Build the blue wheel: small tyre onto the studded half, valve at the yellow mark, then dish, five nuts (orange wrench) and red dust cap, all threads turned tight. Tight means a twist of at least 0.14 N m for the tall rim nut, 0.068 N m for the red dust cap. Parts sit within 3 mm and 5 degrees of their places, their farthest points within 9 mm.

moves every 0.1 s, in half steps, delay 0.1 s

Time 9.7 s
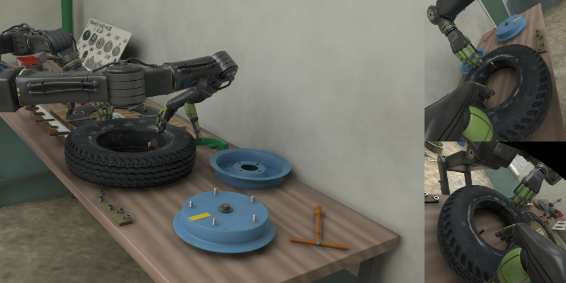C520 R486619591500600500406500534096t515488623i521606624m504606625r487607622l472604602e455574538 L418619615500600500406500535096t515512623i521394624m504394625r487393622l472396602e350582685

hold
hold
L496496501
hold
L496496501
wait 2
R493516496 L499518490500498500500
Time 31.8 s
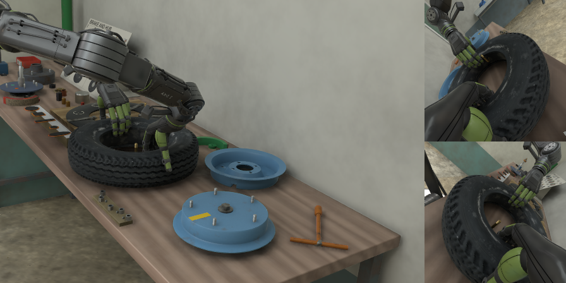C520 R473633575499600500442499582087t515491624i521593625m504594625r488594622l472597606e447553505 L432634632505600505442499581077t515501624i521409626m504408626r488407622l473409608e350571681

Rt502548497i499476500m500487499r500493500l500493503
Rt502544497i499475499m500487499r500492501l500491504 Lt502449491l499500500
Ri500474499l500499500
Ri500475499r500492501
Ri500476499r500493500
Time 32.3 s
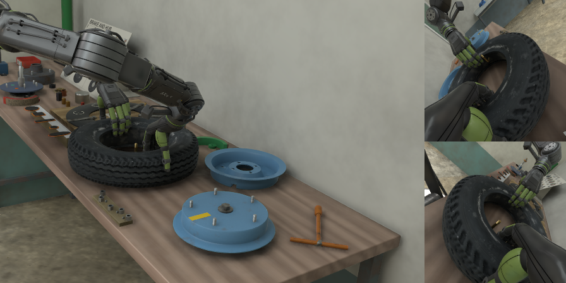C520 R473633575500600500442500582078t515499626i520592626m504593625r488594622l472597606e447553505 L432634632505600505442499581077t515501624i521409626m504408626r488407622l473408608e350571680

Rl500493503
R498494499 L498484494
R498480499 L498472494
R496464499500502500500 L498454494498502499500
R489442497500510500500 L502436499498508499500
